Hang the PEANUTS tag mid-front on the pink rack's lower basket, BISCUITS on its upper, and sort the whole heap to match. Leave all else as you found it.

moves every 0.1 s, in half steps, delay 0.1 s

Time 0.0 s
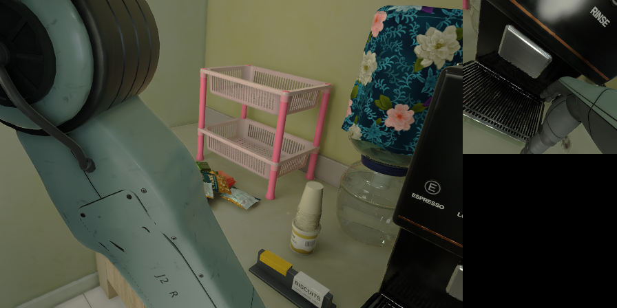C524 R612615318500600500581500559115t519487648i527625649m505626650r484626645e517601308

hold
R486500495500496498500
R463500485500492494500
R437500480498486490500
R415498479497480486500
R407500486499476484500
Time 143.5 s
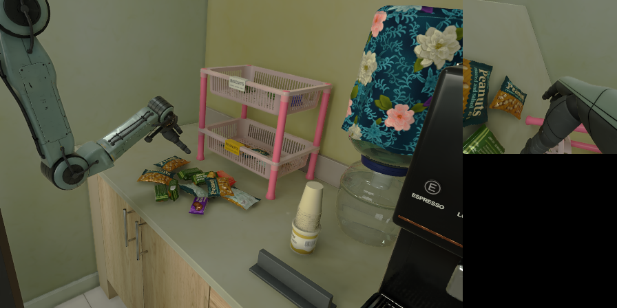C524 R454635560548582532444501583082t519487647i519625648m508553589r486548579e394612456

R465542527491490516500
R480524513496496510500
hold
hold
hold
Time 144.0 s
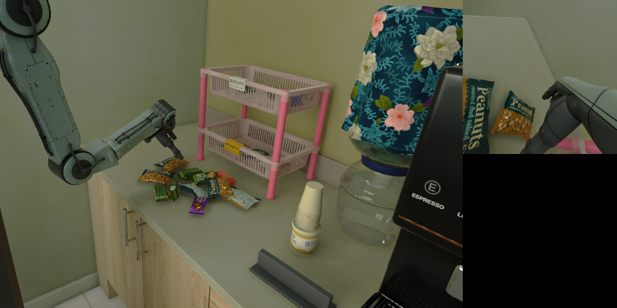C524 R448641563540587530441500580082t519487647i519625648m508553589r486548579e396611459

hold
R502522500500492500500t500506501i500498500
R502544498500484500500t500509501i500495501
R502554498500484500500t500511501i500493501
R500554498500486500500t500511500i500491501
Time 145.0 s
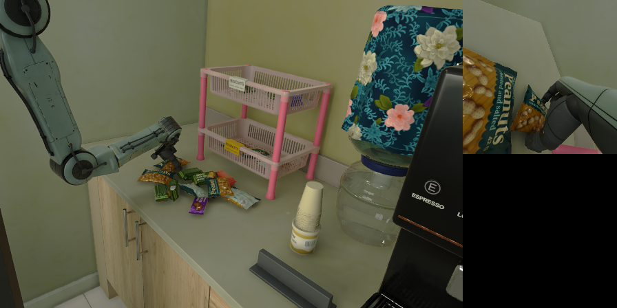C524 R449655563536587535431500572049t519511649i519605650m508553589r486548579e397611459

Rt500510500i500489500
Rt500509500i500489500
Rt500509500i500488500
R500500500t500510500i501488500
Rt500510500i501487500
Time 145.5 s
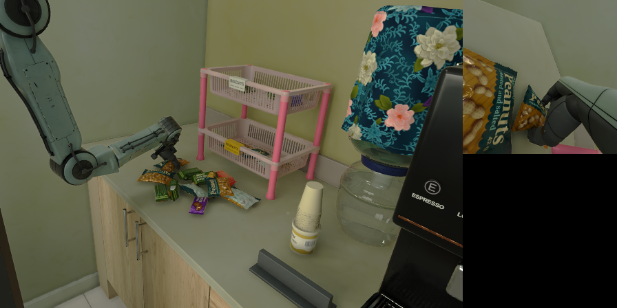C524 R449655563536587534431500572031t519522649i519591650m508553589r486548579e397611459

Rt500511500i501487500
Rt501512499i502486499
Rt501503499i501494499
Rt501508498i501490498m500500499r500500499
Rm500500496r500500497
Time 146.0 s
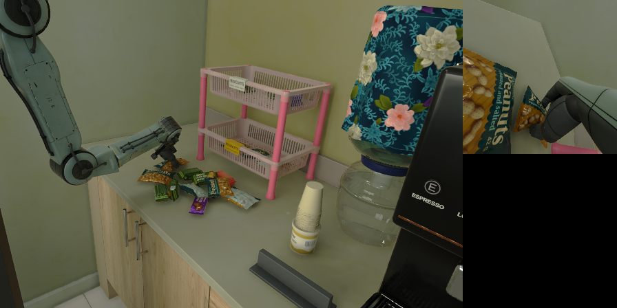C524 R449655563536587535431500572018t519529649i520581651m508553589r486548579e397611459

R500498500r500500496
R500480500m500500496
R500458500m500500496r500501497
R500438500r500501497
R500430500i501495499m500500497
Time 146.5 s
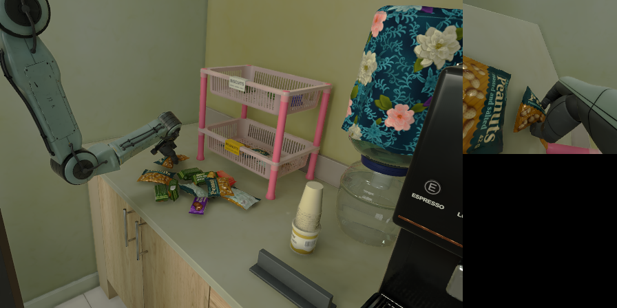C524 R449647563536587535431500572012t520533649i521576650m508553583r486549574e398611460

R502438500t500506499i501494499r500501498
R502454502t500507498i501493498m500500497r500501498
R500476502t500508498i501492498m500500497r500501497
Rt501509498i501492497m500500497r500501497
Rt501509499i501492498m500501497r500501497
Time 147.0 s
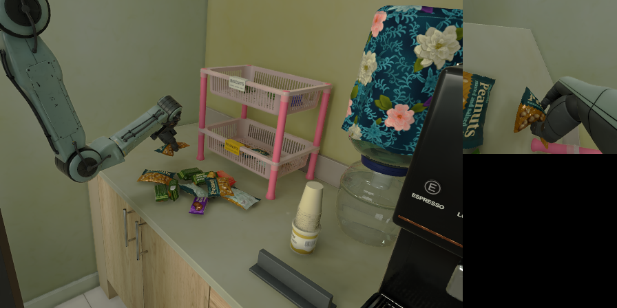C524 R449637563536587534431500572008t520536648i521573650m508553579r486550570e399610462

Rr500501498
Ri501493498
Rt500507498i501492498
Rt500507498
hold
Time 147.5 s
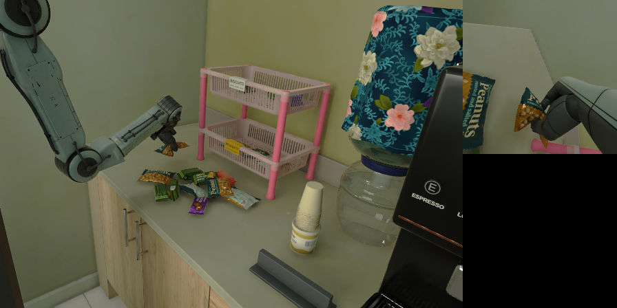C524 R449637563536587534431500572003t520539648i522570649m508554576r486552568e399610462

Rt500507498i501493498
Ri501493498
R500498500
hold
hold
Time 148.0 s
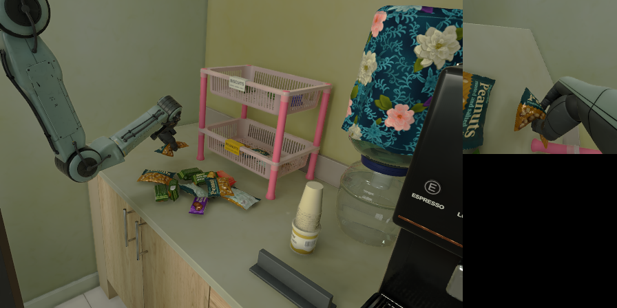C524 R449637563536587534431500572002t520540648i522570649m508554576r486552568e399610462

R514490487504504496500
R529474473510508490500
R546460458513512483500
R558448450517516479500
R564446443517518477500
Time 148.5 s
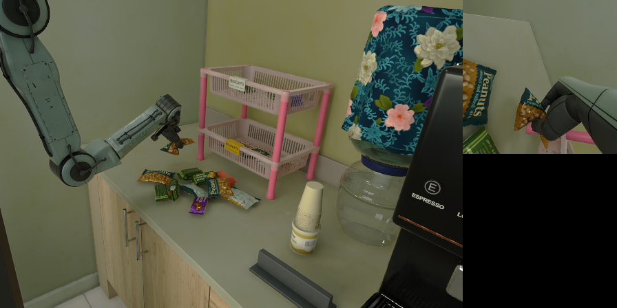C524 R457630556546580538436500577002t520540648i522569649m508554576r486552568e397611457

R566448443517520475500
R570450445517520473500
R570452445515520471500
R570456445515520471500
R572460445513520471500
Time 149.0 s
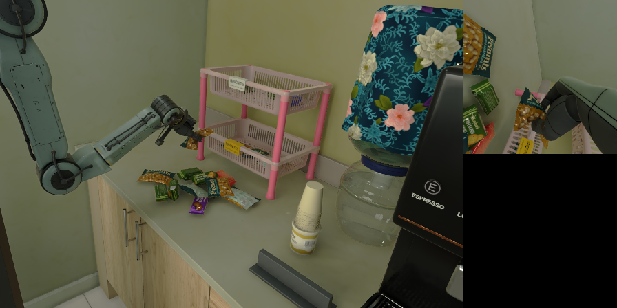C524 R477615541570559539451500587002t520540647i522569649m508554576r486552568e391613449

R574464447513520469500
R578466451513520469500
R583472469511518472500
R592480490507516474500
R591488518505512478500
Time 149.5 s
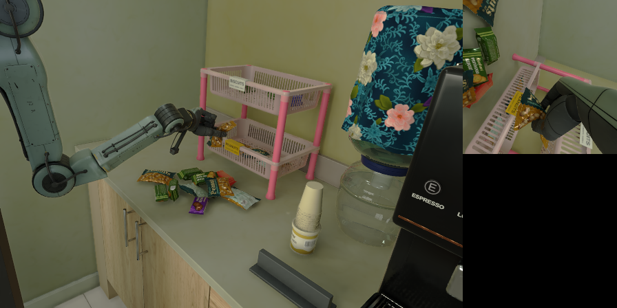C524 R500604529589533531467499594002t520540647i522569649m508554576r486552568e390613446

R586498545503508484500
R578504561504504490500
R575506565502500492500
R573510567
R571514567
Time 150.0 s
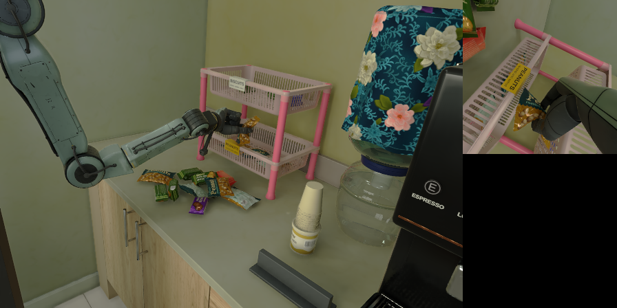C524 R524604542594521528472500596002t520540647i522569649m508554576r486552568e406610455

R558524556496500508500
R540534540493500520500
R521540527489498528500
R511538516487498531500
R508536510489500528500
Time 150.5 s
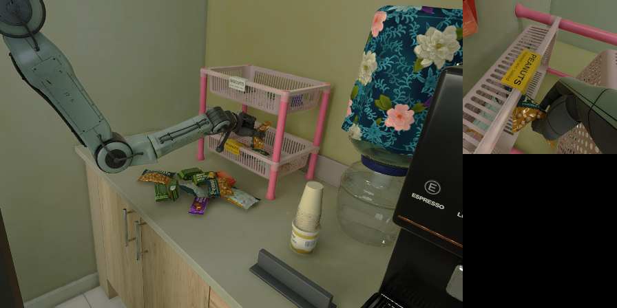C524 R535613553589537526471502596002t520540647i522569649m508554576r486552568e422603465

R508536508489502528500
R508538508489502528500
R508536510489500528500
R508536508487500529500
R508536506489502528500
